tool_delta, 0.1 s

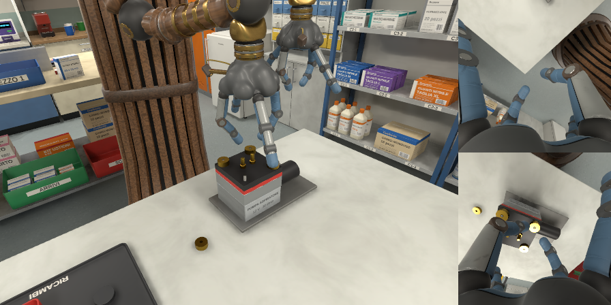R 34 309 578, 0 100 0, 97 0 24, 36, tips 0 -28 179, 141 0 161, 1 27 179, -143 0 160. L 193 274 841, 0 100 0, -81 0 -58, 39, tips 0 30 179, 144 0 160, 0 -29 179, -146 0 158. Camera 472, -3 52 85, 100 5 0

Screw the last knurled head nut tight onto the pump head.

R487487487500500495501t500500500i504500496m499500500r497500498 L500500500500500500499t500500500i502500498m500500500r500500500
